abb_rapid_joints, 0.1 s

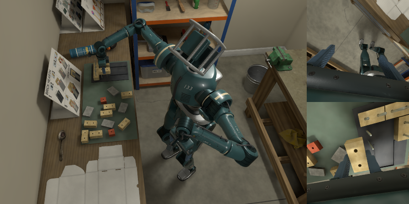R joints 46 97 -57 95 94 -80 27, 338 -560 148, 0 0 -100, -46 -89 0, 38. L joints 123 66 -91 114 115 -111 52, 354 297 377, 0 0 -100, 0 -100 0, 110. Torso joints 474. Base. Camera 777 664 1478, -35 -48 -80, -83 56 2
T_ROB_R: MoveAbsJ [46.4,96.5,-56.8,95.2,93.8,-79.7,27.2], vmax, fine, tool0;
T_ROB_R: g_MoveTo 38.2;
T_ROB_L: MoveAbsJ [123.2,66.2,-90.6,113.7,115.5,-111.2,52.2], vmax, fine, tool0;
T_ROB_L: g_MoveTo 110.0;
Set_torso [474.5];
Set_base [0.0,0.0,0.0];

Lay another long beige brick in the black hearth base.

T_ROB_R: MoveAbsJ [45.8,96.9,-57.0,88.3,95.1,-79.5,19.6], vmax, fine, tool0;
T_ROB_R: g_MoveTo 28.2;
T_ROB_L: MoveAbsJ [123.2,66.3,-90.6,113.7,115.4,-111.3,52.2], vmax, fine, tool0;
Set_base [0.0,-0.2,0.0];
